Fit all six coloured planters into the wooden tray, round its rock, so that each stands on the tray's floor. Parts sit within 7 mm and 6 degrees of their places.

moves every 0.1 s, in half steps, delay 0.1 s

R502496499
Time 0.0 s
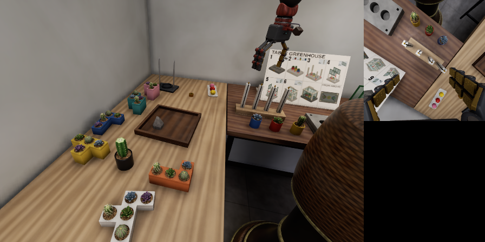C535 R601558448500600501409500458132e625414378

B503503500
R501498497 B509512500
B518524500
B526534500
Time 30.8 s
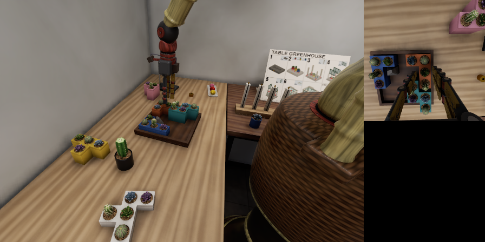C535 R484589429498600501526500596047e542441386

R499456471500458500540
R498464461500444500540
R498470454497436499540
R497476453497432499540
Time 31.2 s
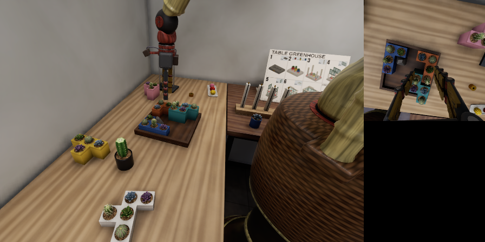C535 R484583423498600501495499600061e543437382

R497480453498430501540
R499486452500428500540
R497488453500428500540
R497490451498430501540
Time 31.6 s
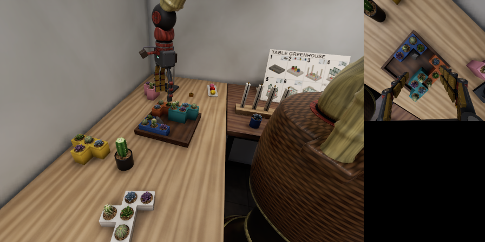C535 R482579412499600500441499581100e544432375

R499492452498430501532
R499492452498430501500
R499492452500430500500
R497494451500430500500
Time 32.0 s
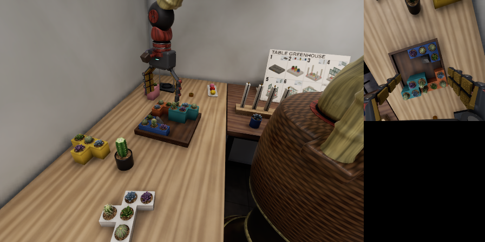C535 R482578402499600499409500542132e544430370

R495494453498430501500
R497494453498430501500
R499496452498430501500
R498496450500430500500
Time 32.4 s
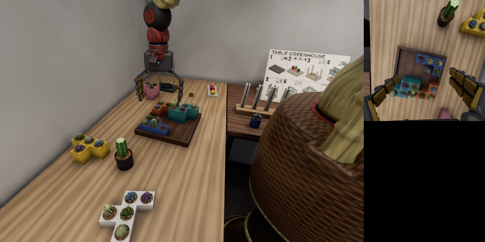C535 R480578393500600499400500498132e543429366

R497496453500432500500
R497494453498432501500
R499496452498430501500
R499496452500430500500
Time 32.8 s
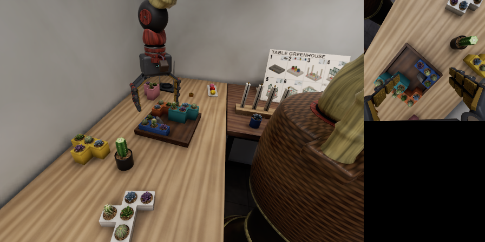C535 R479578383500600499414500449132e542428361

R499498452500430500500
R497496453498430501500
R497496453498430501500
R497496453498432501500
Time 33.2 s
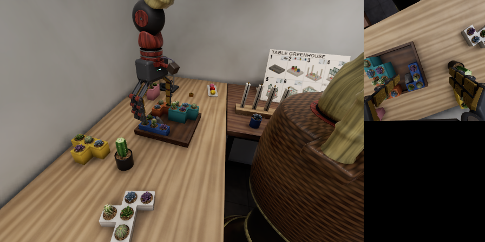C535 R478578372501600499456500410132e542427354

R497496451500432500500
R497496451500430500500
R497496453498430501500
R497496453498430501500
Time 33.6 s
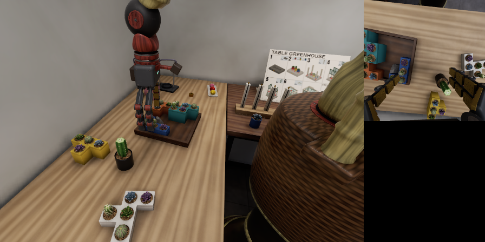C535 R477578363501600500499500400132e541427350

R497496453498430501500
R497498453500430500500
R497498453500430500500
R497498453498432501500
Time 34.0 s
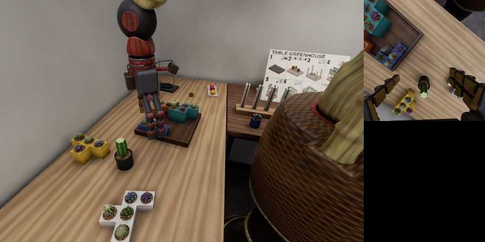C535 R476578352501600501554500416132e540427344

R497498453498432501500
R499498452498430501500
R499500452499430503500
R497500451499430503500
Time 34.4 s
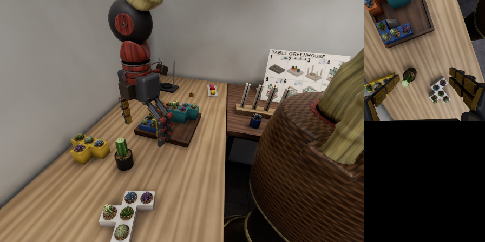C535 R475578342500600501588500453132e540427339

R497502451500430500500
R497504451500430500500
R497506453500430500500
R497508453498430501500
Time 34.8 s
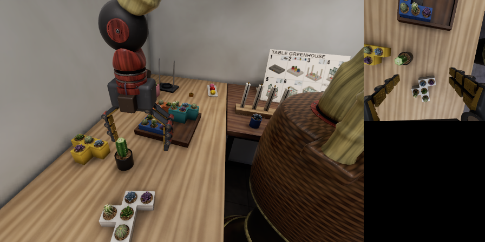C535 R473580332500600502600500503132e539428333

R498510456498436501500
R501506472498460501500
R503500489
hold
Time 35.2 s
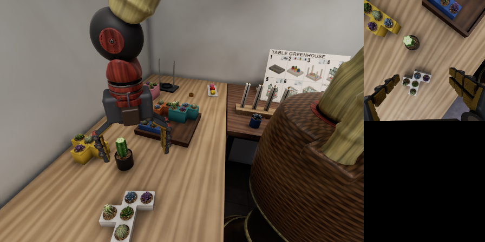C535 R473582326499600501594500533132e537429330

R503498501500500500500
hold
hold
R501504479500472500500
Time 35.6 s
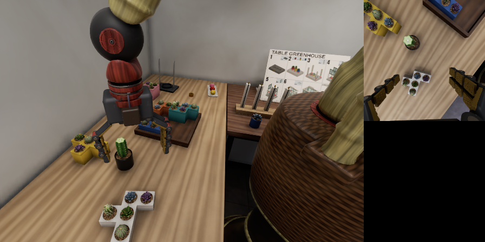C535 R473582326500600501594500533132e537429330

R500512460500444500500
R498518448500430500500
R496518449499430503500
R497518453498430501500
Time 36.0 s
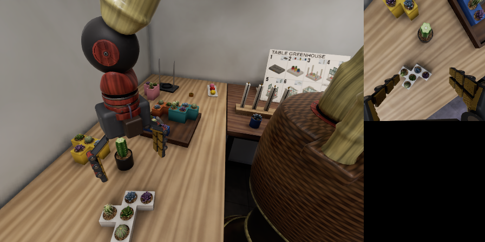C535 R472585318499600501575500567132e535431327

R498518454498430501500
R497516453498430501500
R500518454500432500500
R499516458500440500500
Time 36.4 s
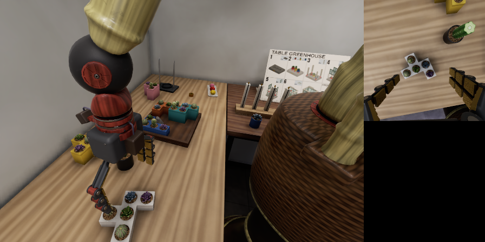C535 R471590307499600500526500596132e532436320

R499514465499450503500
R499512477499466503500
R502508487498482501500
hold
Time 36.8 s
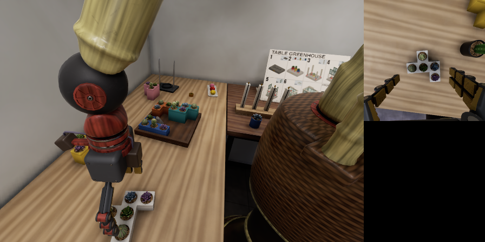C535 R470593302499600500500500600132e531439317

R503498497500498500500
hold
hold
R502510499
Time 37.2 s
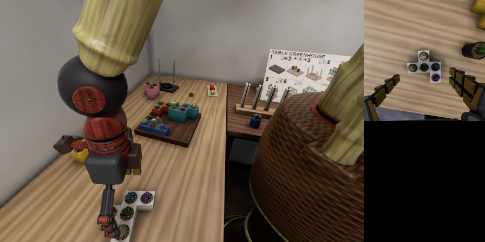C535 R470594302499600500498500600132e531439317

R502526499
R502542499
R499548498
R502550499
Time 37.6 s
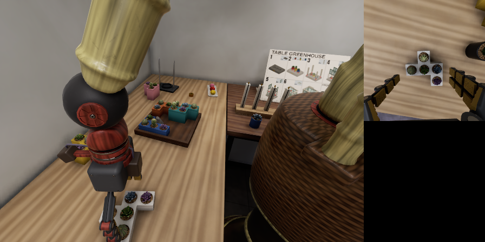C535 R470602302499600500499500600132e526445316

R502544499
R504532499
R506520500500500500480
R502508499
